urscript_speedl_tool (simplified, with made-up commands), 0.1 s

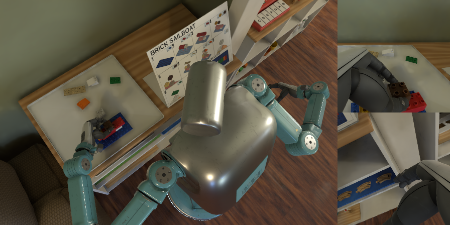R 555 1085 504, -75 55 -37, -15 40 91, 96, tips 15 -12 123, 21 106 124, 4 106 125. L -192 953 303, 60 64 48, 62 0 -78, 15, tips 15 -26 124, 15 -67 125, 6 -45 63. Base. Camera 1823, 5 93 36, 100 -6 0

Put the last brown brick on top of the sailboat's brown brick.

right: speedl(in_tool([0.000, 0.000, 0.000, 0.00, 0.00, 0.00]), a=5)
right: rq_move(0)
right: set_thumb([0.000, 0.000, 0.000])
right: set_index([0.000, 0.000, 0.000])
right: set_middle([0.000, 0.000, 0.000])
left: speedl(in_tool([-0.008, -0.002, 0.005, 0.00, 0.00, 0.00]), a=5)
left: rq_move(255)
left: set_thumb([0.000, 0.000, 0.000])
left: set_index([0.000, 0.000, 0.000])
left: set_middle([0.000, 0.000, 0.000])
set_base([0.000, 0.000, 0.00])
